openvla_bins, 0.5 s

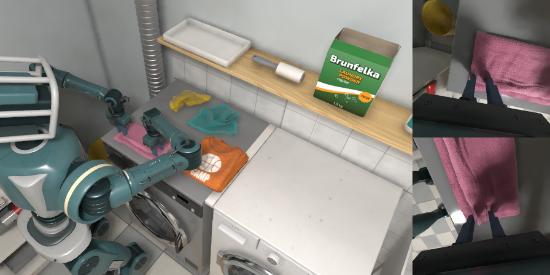R -215 57 1433, -1 66 75, 60 -60 53, 32. L -394 -29 1514, -1 66 75, 84 41 -35, 23. Base. Camera 1998, 1 -66 -75

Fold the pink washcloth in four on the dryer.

128 135 135 128 128 128 73 128 131 130 128 128 128 50 128 128 128
